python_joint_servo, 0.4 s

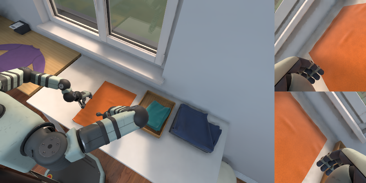R joints 91 35 40 112 20 50 -36, 459 -177 75, 4 -1 -100, 100 3 4, 50, tips 12 8 105, 18 71 105, 3 71 105, -10 71 102. L joints 52 30 96 105 55 71 -42, 448 75 72, 3 1 -100, -100 -3 -3, 51, tips 13 -8 105, 18 -71 105, 3 -71 105, -10 -72 102. Torso joints 842. Base. Camera 57 -481 1028, 55 25 -80, 50 -86 7
right.servo_j([1.597, 0.619, 0.694, 1.956, 0.357, 0.879, -0.620])
right.gripper.move(0.050)
right.move_thumb(0.012, 0.008, 0.105)
right.move_index(0.018, 0.071, 0.105)
right.move_middle(0.003, 0.071, 0.105)
right.move_ring(-0.010, 0.071, 0.102)
left.servo_j([0.907, 0.519, 1.676, 1.837, 0.958, 1.231, -0.726])
left.gripper.move(0.051)
left.move_thumb(0.013, -0.008, 0.105)
left.move_index(0.018, -0.071, 0.105)
left.move_middle(0.003, -0.071, 0.105)
left.move_ring(-0.010, -0.072, 0.102)
torso.move(0.842)
base.move(0.000, 0.000, 0.000)

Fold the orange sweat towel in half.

right.servo_j([1.549, 0.536, 0.753, 1.682, 0.382, 0.659, -0.639])
left.servo_j([1.001, 0.462, 1.612, 1.584, 0.780, 1.030, -0.899])
left.move_thumb(0.013, -0.008, 0.104)
left.move_ring(-0.010, -0.071, 0.102)
torso.move(0.843)
